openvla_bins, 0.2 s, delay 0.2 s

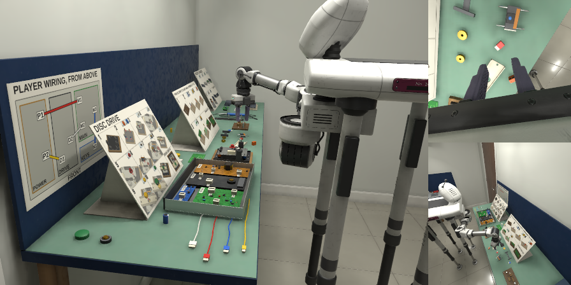R 140 -119 1675, -2 95 30, 91 -10 41, 38. Base. Camera 1312, 2 -95 -30

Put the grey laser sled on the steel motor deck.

132 142 149 128 152 136 89 128 128 128
